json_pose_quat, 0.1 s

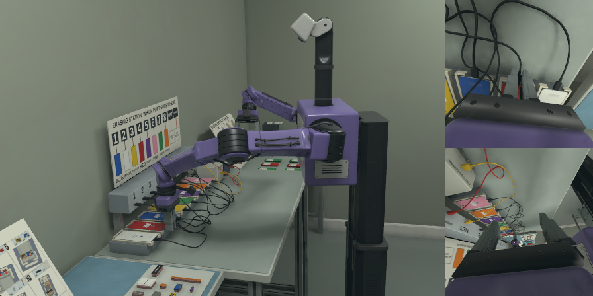R 339 -457 242, 12 55 -82, -98 21 0, 84. L 595 142 53, -2 0 -100, 21 98 0, 11. Base. Camera 263 1574 691, 9 -97 -24, -100 -8 -5
{"right": {"position": [0.339, -0.457, 0.242], "rotation": [0.233, -0.600, 0.743, 0.184], "gripper": 0.084}, "left": {"position": [0.595, 0.142, 0.053], "rotation": [0.009, -0.106, -0.994, 0.000], "gripper": 0.011}, "base": [0.000, 0.000, 0.000]}

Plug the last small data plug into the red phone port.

{"right": {"position": [0.343, -0.457, 0.240], "rotation": [0.232, -0.599, 0.743, 0.186]}, "left": {"position": [0.599, 0.142, 0.053], "rotation": [0.001, -0.105, -0.994, 0.002], "gripper": 0.000}}
